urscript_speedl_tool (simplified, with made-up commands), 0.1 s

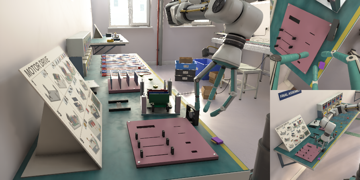R 218 272 610, -35 92 -16, 93 37 7, 39, tips 0 -26 200, 22 13 200, -22 13 200. Base. Camera 361, 0 32 95, 100 1 0

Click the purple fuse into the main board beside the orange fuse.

speedl(in_tool([-0.110, 0.047, 0.056, 0.12, 0.04, -0.59]), a=5)
rq_move(198)
set_thumb([0.000, 0.000, 0.000])
set_index([0.000, 0.000, 0.000])
set_middle([0.000, 0.000, 0.000])
set_base([0.000, 0.000, 0.00])
